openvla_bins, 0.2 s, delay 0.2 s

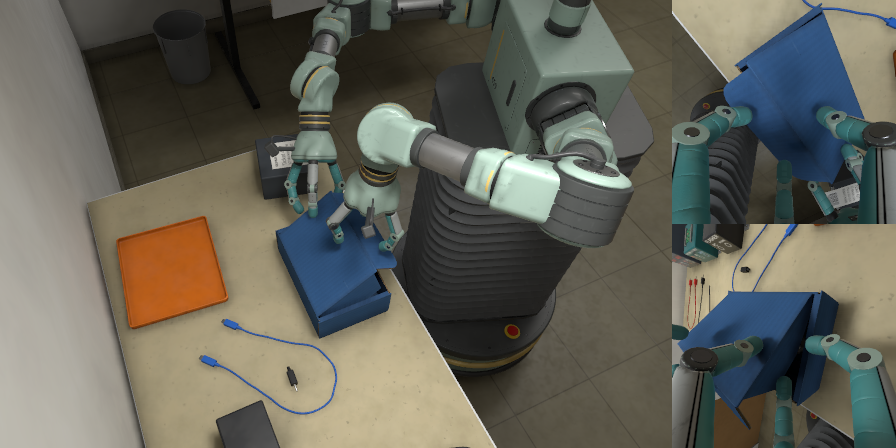R -43 -32 1093, -1 99 15, 2 -15 99, 51, tips 0 -33 147, 29 17 147, -29 17 147. L 48 11 990, -11 60 79, -92 24 -31, 74, tips 0 45 147, 39 -22 147, -39 -22 147. Base. Camera 978, 1 -58 -81

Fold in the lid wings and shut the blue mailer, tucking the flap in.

128 128 128 128 128 128 86 128 128 127 128 128 128 128 128 127 128 128 128 128 128 128 133 128 128 128 128 128 128 128 128 128 128 128 128
